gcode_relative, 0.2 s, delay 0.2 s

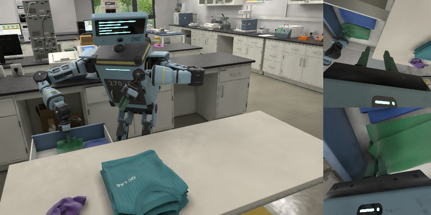R 398 -280 718, 1 2 -100, 79 61 2, 8. L 422 131 992, 36 -44 -82, 76 65 -1, 40. Base. Camera 1626 730 1516, -89 -27 -37, -28 96 -3

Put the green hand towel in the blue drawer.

T1 G91 G1 X-1.2 Y-0.7 Z-4.3 A0.0 B-0.1 C0.3 S37.6
